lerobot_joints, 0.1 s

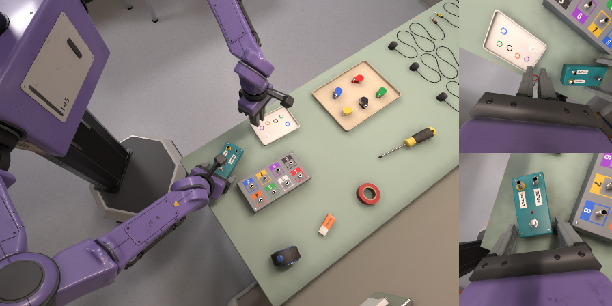R joints 107 41 44 108 106 22 -32, 493 -85 23, 18 55 -82, 95 -31 0, 78. L joints 94 27 76 84 66 85 5, 576 80 92, 13 -6 -99, -46 -89 0, 15. Torso joints 731. Camera 580 -318 820, -8 35 -93, 98 19 -1
{"right_j1.pos": 106.6, "right_j2.pos": 40.8, "right_j3.pos": 43.9, "right_j4.pos": 107.8, "right_j5.pos": 105.9, "right_j6.pos": 22.2, "right_j7.pos": -32.4, "right_grip.pos": 83, "left_j1.pos": 94.3, "left_j2.pos": 26.5, "left_j3.pos": 76.5, "left_j4.pos": 83.6, "left_j5.pos": 66.1, "left_j6.pos": 85.3, "left_j7.pos": 5.3, "left_grip.pos": 16, "t1.pos": 731.0}

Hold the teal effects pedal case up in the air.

{"right_j1.pos": 106.4, "right_j2.pos": 40.6, "right_j3.pos": 43.8, "right_j4.pos": 107.6, "right_j5.pos": 105.8, "right_j6.pos": 21.8, "right_j7.pos": -32.2, "right_grip.pos": 83, "left_j1.pos": 93.5, "left_j2.pos": 28.0, "left_j3.pos": 78.8, "left_j4.pos": 86.2, "left_j5.pos": 62.2, "left_j6.pos": 85.5, "left_j7.pos": 15.7, "left_grip.pos": 14, "t1.pos": 732.9}
